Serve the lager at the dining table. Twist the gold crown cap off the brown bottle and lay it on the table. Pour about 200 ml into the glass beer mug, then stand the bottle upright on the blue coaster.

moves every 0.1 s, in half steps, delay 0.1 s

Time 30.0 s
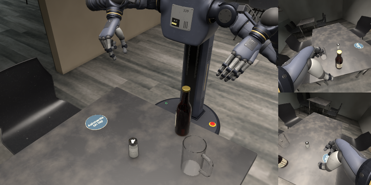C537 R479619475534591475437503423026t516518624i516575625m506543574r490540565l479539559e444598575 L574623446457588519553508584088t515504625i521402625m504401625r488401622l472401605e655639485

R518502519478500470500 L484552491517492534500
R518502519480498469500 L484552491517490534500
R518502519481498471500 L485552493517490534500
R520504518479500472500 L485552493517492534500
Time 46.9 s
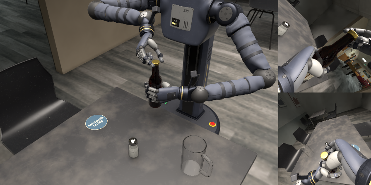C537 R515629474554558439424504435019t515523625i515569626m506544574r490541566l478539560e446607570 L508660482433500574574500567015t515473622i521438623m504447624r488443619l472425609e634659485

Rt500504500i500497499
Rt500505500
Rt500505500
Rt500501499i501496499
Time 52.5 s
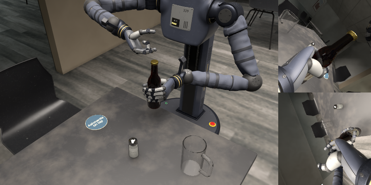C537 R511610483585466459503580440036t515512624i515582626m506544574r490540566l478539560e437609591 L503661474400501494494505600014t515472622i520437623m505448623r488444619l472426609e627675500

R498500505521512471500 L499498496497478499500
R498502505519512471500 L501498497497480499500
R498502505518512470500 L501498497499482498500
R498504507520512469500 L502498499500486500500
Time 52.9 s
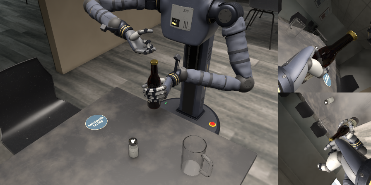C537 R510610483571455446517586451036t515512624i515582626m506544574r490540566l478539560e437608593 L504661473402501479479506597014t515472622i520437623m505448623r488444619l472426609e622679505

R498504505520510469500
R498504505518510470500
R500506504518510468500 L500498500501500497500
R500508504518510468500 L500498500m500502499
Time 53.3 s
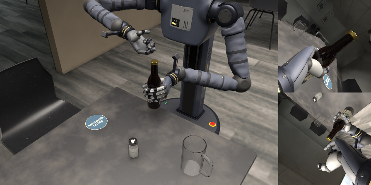C537 R509611484558450436531586460036t515512624i515582626m506544574r490540566l478539560e437608595 L504661472403500476476506597014t515472622i520437623m505448623r488444619l472426609e621680507

R500508504518510468500
R500510506518508468500
R502510506518508468500
R501510504518508468500
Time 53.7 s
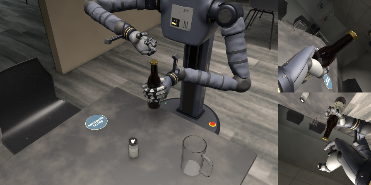C537 R508613484538447424552580470036t515512624i515582626m506544574r490540566l478539560e436612596 L504661472403501476476506597014t515472622i520437623m504448623r488444619l472426609e621680506

R503510503517508466500
R503512503517508466500
R503514503517506466500
R505512502515506466500
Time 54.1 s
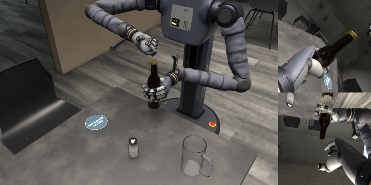C537 R508616484520450416569568476036t515512624i515582626m506544574r490540566l478539560e437617596 L504661472403501476476506597014t515472622i520437623m504448623r488444619l472426609e621680506

R506514504515506466500
R508514503515506466500
R508514503514506465500
R508516503514504465500
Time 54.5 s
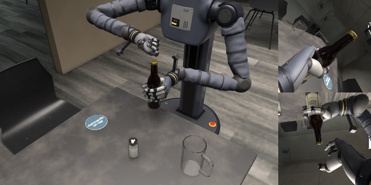C537 R509619484504457410583551480036t515512624i515582626m506544574r490540566l478539560e438625596 L504661472403501476476506597014t515472622i520437623m504448623r488444619l472426609e621680506

R508516503514504465500
R509516501514504465500
R513516500513504465500
R513518501513504465500
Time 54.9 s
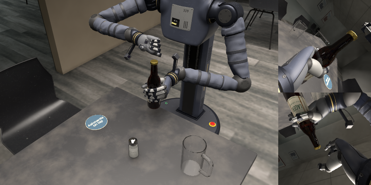C537 R510623484493466406593533481036t515512624i515582626m506544574r490540566l478539560e440633596 L504661472403501476476506597014t515472622i520437623m504448623r488444619l472426609e621680506

R513518501513504465500
R513516501511502466500
R513514500510502469500
R513514500509502473500 Li501511497m500501500l501503500
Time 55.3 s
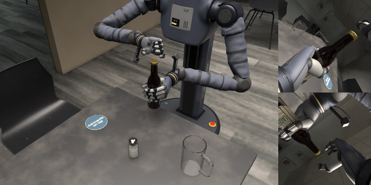C537 R512627484483479404598508481036t515512624i515582626m506544574r490540566l478539560e447646595 L504661472403501476476506597014t515472622i520437623m504448623r488444619l472426609e621680506

R514514497508502476500
R512512498507500480500
Lt503469489i500509499
R503500501501500497500
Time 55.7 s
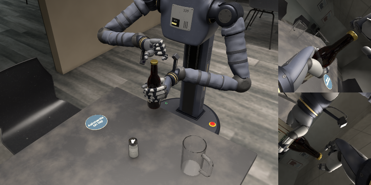C537 R514630483480487403598495481036t515512624i515582626m506544574r490540566l478539560e450652595 L504661472403501476476506597015t515472622i521437622m504447624r488444619l472426609e621680506

hold
Li500512497l500502500
R501500497
R499500485
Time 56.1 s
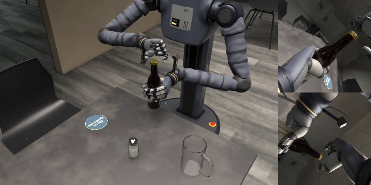C537 R515630483480487403598495480036t515512624i515582626m506544574r490540566l478539560e450652594 L504661472403501476476506597015t515472622i521436623m504447624r488444619l472426608e621680506

R495498474
R494496466
R494496462
R492496462
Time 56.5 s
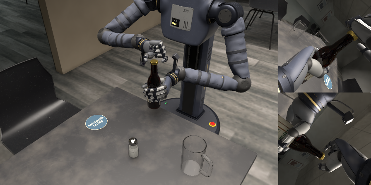C537 R513630478480486403598495480036t515512624i515582626m506544574r490540566l478539560e451651591 L504661472403501476476506597015t515472622i521437623m504447624r488444619l472426608e621680506

R494494466t500505500i500496500
R495494470
R495496474i500496500
R496498484t500506499i501496499
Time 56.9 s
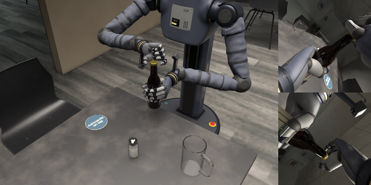C537 R512629470480487403598495480030t515516624i515578626m506543574r490540566l478539560e452648584 L504661472403501476476505597015t515472622i521436623m504447624r488444619l472427608e621680506

Rt499500500i500499500
Rt500499500
Rt500503500i500496500
hold
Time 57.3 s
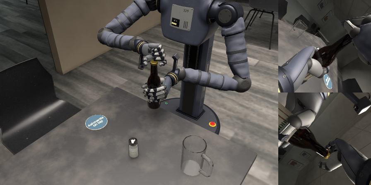C537 R512628469480487403598495480028t515517624i515577626m506543574r490540566l478539560e452648584 L504661472403501476476505597015t515472622i521436623m504447624r488444619l472427608e621680506

Ri500494500
Rt500504500i500495500
Ri500495500
Rt500503500i500495500
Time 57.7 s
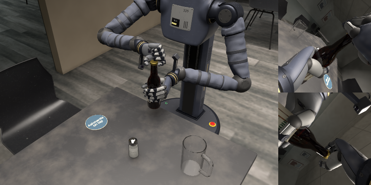C537 R512628469480487403598495480020t515522624i515570625m506543574r490540566l478539560e452648584 L504661472403501476476505597015t515472622i521436623m504447624r488444619l472427608e621680506

Rt500503500i500495500
Rt500504500i500495500
Ri500495500
Rt499504500i500495500
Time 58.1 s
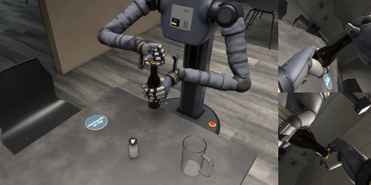C537 R512628469480487403598495480012t515526624i515564626m506543574r490540566l478539560e452648584 L504661472403501476476505597015t515472622i521436623m504447624r488444619l472427608e621680506

Rt499504500i500495500
Rt500504500i501494500
Rt500504500i500494500
Rt500504500i501494500
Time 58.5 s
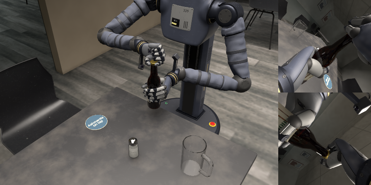C537 R512628469480487403598495480004t515531624i516558626m506543574r490540566l478539560e452648584 L504661472403501476476505597015t515472622i521436623m504447624r488444619l472427608e621680506

Rt500504500i500499499
Rt500502499i501495498
Rt502518494i504478491m500500499r500501499l501500498
Rt504533484i507466481m500500497r500500497l501500497
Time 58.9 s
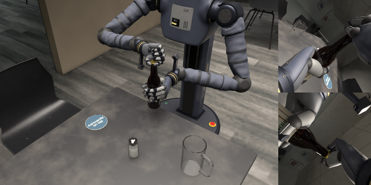C537 R512628469480487403598495480001t515533624i516556625m506543573r490540566l478539560e452648584 L504661472403501476476505597015t515472622i521436623m504447624r488444619l472427608e621680506

R500500500498498501500t506539478i509462475m500500497 L501498502499504498500
R500500500498490501500i508466477m500500497r500500497l501500497 L501498504502518499500
R501500502500480500500t505534481i507468479m500500497r500500497 L500496506502532499500
R503500501500476500500t505533482m500500497l501501498 L500496506501538497500
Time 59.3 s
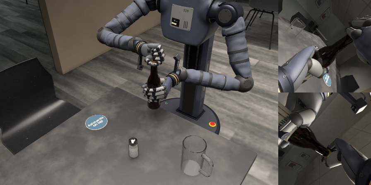C537 R512628469485486402599495485000t515540621i517549623m506544569r490540562l479539556e451647584 L503661473401501484484505599015t514472622i521437623m504447624r488444619l472426608e623679505

R503502501500476500500m500500497r500500497l500500498 L500496506501540497500
R503500503500476500500 L500496506502540499500
R503500503500476500500t507533481m500500497r500501497l500500498 L502496506502540499500t505468488i500509498r500501500
R503500503498476501500t508534481i507468479l500501498 L504498505504540499500
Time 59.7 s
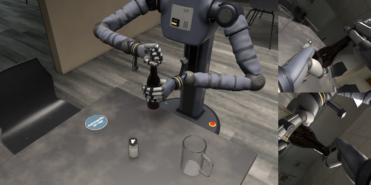C537 R513628469501487401600495502000t513540621i518547623m506544566r490540559l479539554e447640584 L503661476401501512512507599015t513472622i521438623m504447624r488443620l472425608e631671497

R503500503498476501500m500500497 L504498505503542497500
R504500505500476500500t509534481i507467478m500500498r500501499l500501499 L506496504503542497500
R502500506500476500500i508467477l500501499 L506496504504540499500
R502502506500476500500i508466477r499501499 L506496504504540500500
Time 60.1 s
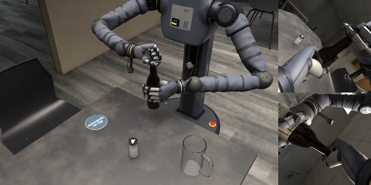C537 R514628469518487403598495519000t513541621i518547624m506545563r490541557l479540552e445634582 L504661479408502540540507591015t513472622i521438623m504447624r488443620l472425608e636665491

R502502506500476500500t510534480r499501499l500501499 L507496502504542499500t507468488
R501502504500474500500 L509496501504542499500
R501500504498474501500t511534481i509464476r500502499 L508494499504540500500
R501502504498476501500 L507496502506540500500
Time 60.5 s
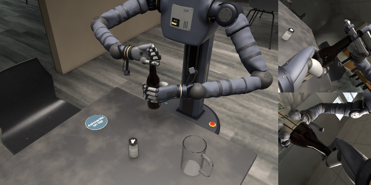C537 R515628469534487407593495535000t512542621i517548624m506545562r490542556l478542551e446630578 L505661482424503565565507576015t514472622i521437623m504447624r488443620l472425608e635664490

R502500506500478500500i509464475 L506494500504536500500
Rt511534480i509462474 L506494498504522500500
Rt511535480 Lt506468488r500499501
hold
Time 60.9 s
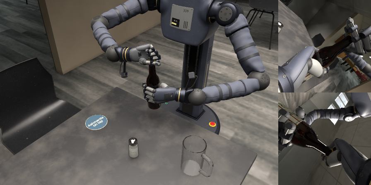C537 R516628469545487411589495546000t513542621i517548625m506545562r490543556l478542551e447628575 L506661483438503579579505562015t514472622i521437623m504447624r488444620l472426608e630663487

Rt512535480
Rt508524489i505473485
Rt502506498i501493497
Rt500500499i500501500
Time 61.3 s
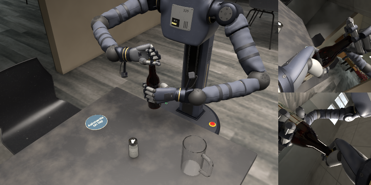C537 R516628469545487412589495546000t513541622i517548625m506545562r490543556l478542551e447628575 L506661483438503579579505562015t514472622i521437623m504447624r488443621l472426608e630663487

Rt500499499i499503500
Rt500498499i499503500 L502494495
R499502503t501496500i499507500m500500501r500499501l500500501
Rt502484501i499517500m500500504r500498504l500499504
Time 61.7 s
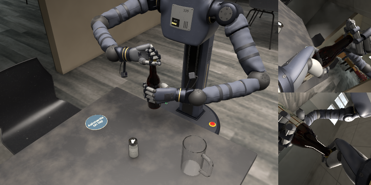C537 R516628469545487412589495546000t512538622i517552625m506545563r490543556l478542551e447628575 L507661483438502579579505562015t515472622i521437623m504447624r488442621l472426608e630664487

Rt503473502i499524501m500500506r500499503l500499503
Rt502479502i499522501m500499509r500498506l501498505
Rt501490501m500500507r500499504l501500503
Rm500500507r500500504l500500503
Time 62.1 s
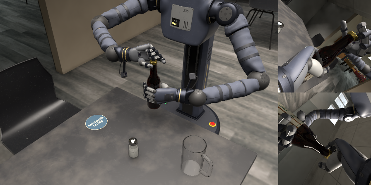C537 R516628470545487412589495546031t515514624i515576626m506544571r490541561l478540555e447628575 L507661482438500579578505562015t515472622i521437623m504447624r488442621l472426608e630664487

Rm500500507r500500502l500500502
Rr500500502
Rr500500502
R500500504m500500502r500500502l501500501
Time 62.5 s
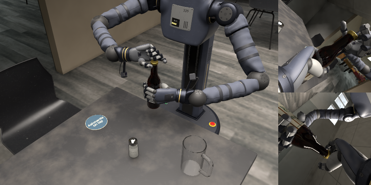C537 R516629470545487412589495546032t515514624i515579626m506544578r490541564l478540558e447628575 L507661482438499579578505562015t516472622i521437623m504447624r488442621l472426608e630664487

R493498515
R488496526r500499501
R485498534l500499501e483494530
R483500534m500499499
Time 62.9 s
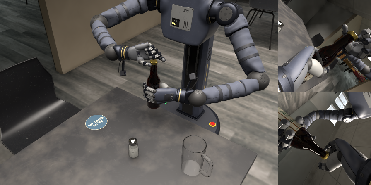C537 R513628474545487412589495546032t515514624i515579626m506543579r490540566l479539559e444627579 L507661483438500579579505562015t516472622i521436623m504447624r488442621l472426608e630664487

R484500532m500499498 L500498500497500499500
R488500526
R493500515m500501496
hold
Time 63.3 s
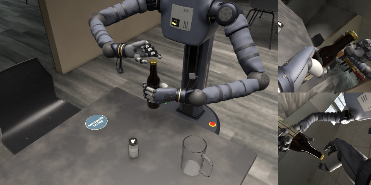C537 R511629479545487412589495546032t515514624i515579626m506543577r490540566l478539560e442627585 L506661482438501579579505562015t516472622i521436623m504447624r488442621l472426608e630664487

hold
L503498501
hold
R498500505504500499500
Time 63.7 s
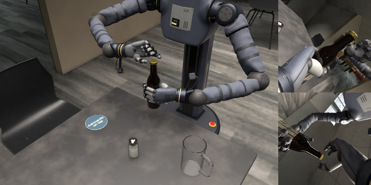C537 R511629479545487412589495546032t515514624i515579626m506544575r490540566l478539560e442627585 L507661482438501579579505562015t516472622i521436623m504447624r488442621l472426608e630664487

R486502520514500492500
R476506533525502488500 L496502501
R475510535531502486500 L487510500
R477514530534502483500 L477520500
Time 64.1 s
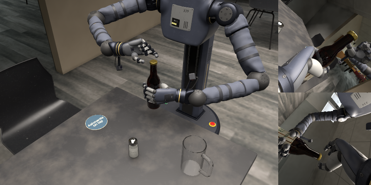C537 R507630484544495410588484544032t515514624i515579626m506544575r490540566l478539560e440626589 L506662483438501579579505562015t516472622i521436623m504447624r488442621l472426608e630664487

R479516523534502483500 L472526500t504469488m500501500r500501499
R482516520534502483500 L472530500
R484518519534502483500 L478528500
R486518518533502481500 L483524500t503469489r500503499
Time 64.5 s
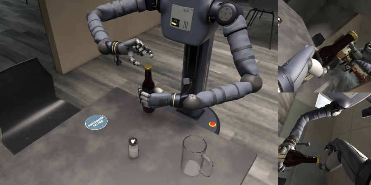C537 R503634489543513410586462535032t515514624i515579626m506544575r490540566l478539560e438623595 L500668482438500579579505562015t516471622i521436623m504446624r488443620l472426608e624668488

R487518516533504481500 L492522501
R488518513533504481500e495486515 L498520501
R488520513533502481500e495484510 L500516500t503469488m500502499r500499500
R490518512533502479500 L500512500501500502500t502479494i500507499
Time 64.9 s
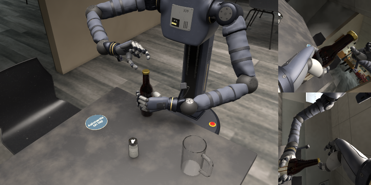C537 R500639492544528415579443521032t515514624i515579626m506544575r490540566l478539560e437621599 L499673482438501579579505562015t516472622i521436623m504446624r487444620l472426608e620671491

R491520510533504479500 Lt500495499i500502500m500501500r500501500l500501500
R490520508533504479500 L501506502t500501500i500499500m500498500r500499500l500499500
R491520505533504479500 Lt500502500i500498500m500497500r500498500l500497500
R491520505532504477500 L501504502499500498500t500498500i500500499m500499500r500499500l500499500
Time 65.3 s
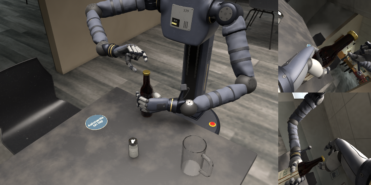C537 R498644494548543423568427501032t515514624i515579626m506544575r490540566l478539560e436620601 L499673482438500579579506562021t516476623i521434623m504445624r487443620l472425608e620672492

R493520505532504477500 Lt499499500i500499500m500498501r500498500l500498500
R493520503530504478500 Lt499505500i500493501m500491501r500491501l500494500
R494518500530504478500 Lt498512501i500484502m500483501r500482501l500489500
R494520500529504476500 L500502500t498509501i500487502m500485500r500488501l500495500
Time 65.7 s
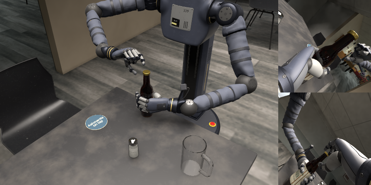C537 R497649496554551433554418482032t515514624i515579626m506544575r490540566l478539560e436620602 L499674482438501579579506562034t516480623i521427624m504436625r487434621l472418609e620671491

R496518500529504476500 Lt499510501i500487501m500483500r500486501l500494500
R496520500531504475500 Lt500503500i500497500m500491500r500493501l500500501
R495518498529506476500 Lt500505500i500496500m500489500r500490500l501498501
R497518497529506474500e501496491 Lr500493500l500498500
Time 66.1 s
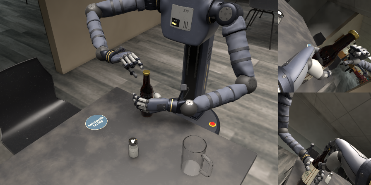C537 R496653496561554442538416462032t515514624i515579626m506544575r490540566l478539560e436620601 L499674482438500579579506562055t515488624i521416625m504420625r487420622l472414609e620672491

R497520497529504474500e501496491 Lt500505500i500496500m500492500r500492500l501497500
R496518495529504474500 Ll500495499
R495518493527506475500 Lt500506500i500496500m500494500r500494500l500494498
R495518493526506473500t500494500i500506499
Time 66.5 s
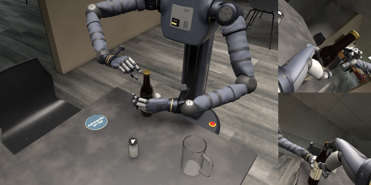C537 R495657495570553451520420443032t515514624i515579626m506544575r490540566l478539560e437621599 L499674482438500579579506562066t515493624i521412625m504412625r487412622l473408608e620671492

R495518493528506472500t500486500i500514499 Lt500506500i500494500m500494500r500494500l500494497
R495518491528506472500t500481500i500519500 Li500496500m500497500r500496500l500495498
R496516489526506473500 Lt500506500i500494500m500494500r500494500l500494497
R496518489524506472500 L505498496i500497500m500497500r500497500l499495498
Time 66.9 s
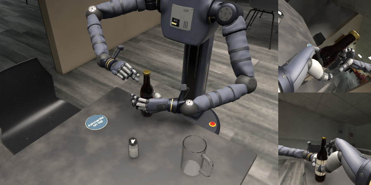C537 R494661493578546458502431428059t515497624i515598626m506544575r490540566l478539560e437622597 L499674482438500579579506562078t515500624i522406625m504406625r487406622l473404607e620671492

R494518489525506471500 L516494479t500505500i499496500m500495500r500496500
R494518489525506471500 L529486463r500497500
R492518486524506472500 L540478448i500498500
R494518485524506472500 L543470443499504498500
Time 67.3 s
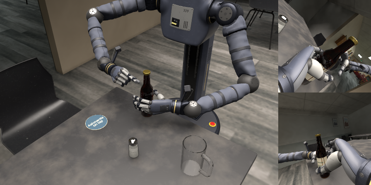C537 R493664491585537462487445418062t515494624i515599626m506544575r490540566l478539560e438624596 L503672477438500579579506562087t514505624i521402625m504402625r487402622l472401605e622670491

R492518486525508469500 L538450443498510494500
R492520486525508469500e506508487 L527430451496516491500e509440443
R491520486523508470500e507508485 L511420468496520489500e498434439
R491518486521506471500e506508487 L501420480495520487500
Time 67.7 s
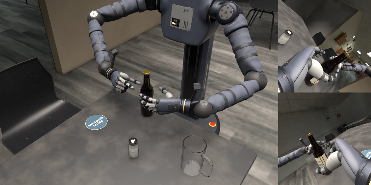C537 R492668488590524463472465411062t515494624i515599626m506544575r490540566l478539560e439626593 L510660466445505583584503555088t514505624i521402625m504402625r487401622l472401605e625661482

R491520486520506469500e507510489 L496426489495520487500
R491518486519508471500 L493432494496518489500
R491518486518506474500 L493442494496516491500
R491516488516506475500 L494454496497514493500
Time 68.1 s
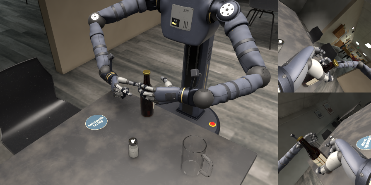C537 R490671485592509461462487408062t515494624i515599626m506544575r490540566l478539560e441629589 L510644464459512590591496541088t515505624i521402625m504402625r487401622l472401605e620648471

R494514489515506477500 L497476497
R495510491511504483500 L500492500499502498500
R496504495505502492500
hold
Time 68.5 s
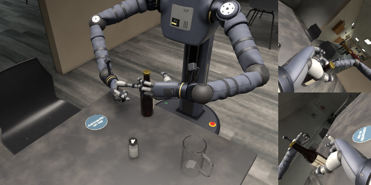C537 R489673483591500458458500409062t515494624i515599626m506544575r490540566l478539560e442631588 L510641464463514592592494538088t515505624i521402625m504402625r487401622l472401605e618646469

hold
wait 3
Rt500499500i501501500m500500506r500500502
Rt500497500i503504500m499506526r499500518l501498508
Rt500495499i505505499m498531545r498514543l500504531
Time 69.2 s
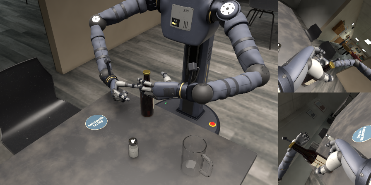C537 R488673483591500458458500409063t515494624i516600625m506543578r490540568l479539560e442631588 L510641464463514592592494538088t515505624i521402625m504402625r487401622l472401605e618646469

Rt500495499i505505499m498556542r496548552l496531547
Rm499551523r498561536l491562535
Rm500531506l492557513
Rm500515500r501525500l498532496
